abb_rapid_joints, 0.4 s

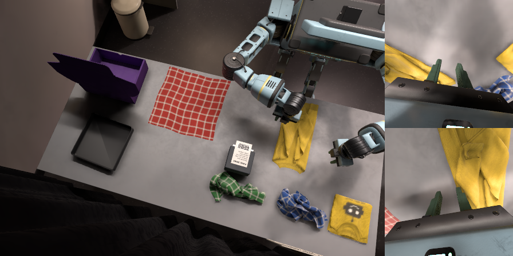R joints 132 28 -87 101 -82 95 -101, 503 -98 895, 0 1 -100, 10 99 1, 35. L joints 128 26 -84 74 92 -99 -23, 615 161 891, -1 0 -100, 95 32 -1, 36. Torso joints 292. Base. Camera 1022 -335 2142, -28 -12 -95, -29 96 -4
T_ROB_R: MoveAbsJ [132.0,28.4,-86.7,101.0,-81.7,95.0,-100.7], vmax, fine, tool0;
T_ROB_R: g_MoveTo 34.8;
T_ROB_L: MoveAbsJ [128.5,25.9,-83.9,74.4,91.9,-99.0,-22.6], vmax, fine, tool0;
T_ROB_L: g_MoveTo 35.6;
Set_torso [291.9];
Set_base [0.0,0.0,0.0];

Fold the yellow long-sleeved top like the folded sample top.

T_ROB_R: MoveAbsJ [131.8,27.3,-87.5,94.6,-82.7,94.9,-90.7], vmax, fine, tool0;
T_ROB_L: MoveAbsJ [128.2,24.2,-83.8,72.8,91.3,-98.4,-25.2], vmax, fine, tool0;
